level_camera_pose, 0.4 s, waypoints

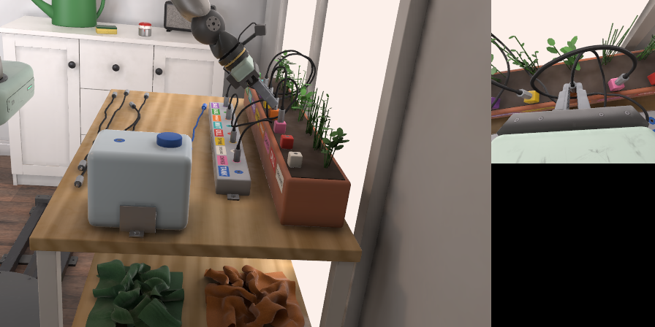R 95 329 1227, 72 69 1, 1 0 -100, 13. Base. Camera 470, 4 37 93, 100 -10 0
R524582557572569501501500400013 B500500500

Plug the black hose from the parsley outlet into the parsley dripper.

R523582557572569501501500400023
